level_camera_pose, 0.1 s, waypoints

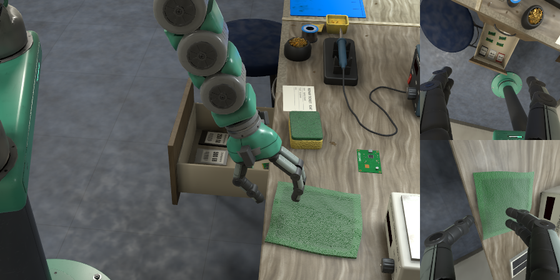R 107 744 782, 39 91 -11, 88 -41 -24, 55, tips 0 -37 145, 12 35 146, -12 35 146. L 40 575 1461, 0 100 0, 19 0 -98, 126, tips 0 75 145, 12 -74 147, -12 -74 147. Camera 1553, -1 62 78, 100 2 0
R527686446539591489588459476055t500500500i500500500m500500500 L510644615500600500519500402126t500500500i500500500m500500500

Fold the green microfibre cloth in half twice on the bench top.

R527688446539591489588459476056i500501500m500501500
